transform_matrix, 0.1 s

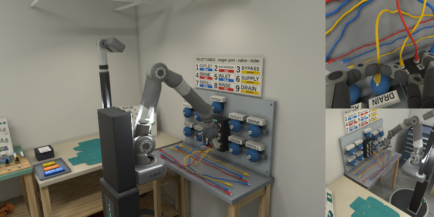R 553 -61 173, 35 7 -93, 37 90 21, 0, tips 0 -14 158, 30 94 176, 0 6 162, -30 95 176. Base. Camera -611 -1155 810, 56 80 -23, 81 -58 -4
matrix: -0.858 0.374 0.353 0.553 0.424 0.903 0.072 -0.061 -0.292 0.211 -0.933 0.173; gripper: 0.000; thumb: 0.000 -0.014 0.158; index: 0.030 0.094 0.176; middle: 0.000 0.006 0.162; ring: -0.030 0.095 0.176
base: 0.000 0.000 0.000

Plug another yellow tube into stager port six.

matrix: -0.911 0.227 0.345 0.557 0.283 0.951 0.123 -0.039 -0.301 0.210 -0.930 0.175; thumb: 0.000 -0.002 0.150; middle: 0.000 -0.017 0.145; ring: -0.030 0.095 0.177
